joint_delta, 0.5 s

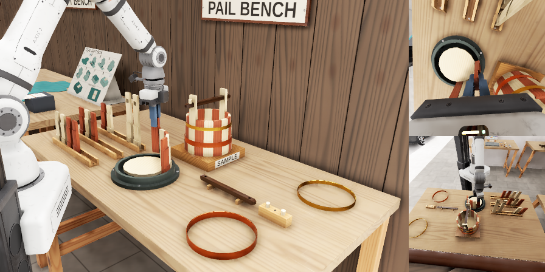R joints 47 28 110 0 42 76, 398 -365 160, 0 0 -100, 84 -54 0, 9. Torso joints 506. Base. Camera -790 -354 547, 93 -14 -35, -15 -99 1

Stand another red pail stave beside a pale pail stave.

R507533517500447493491 B500500500
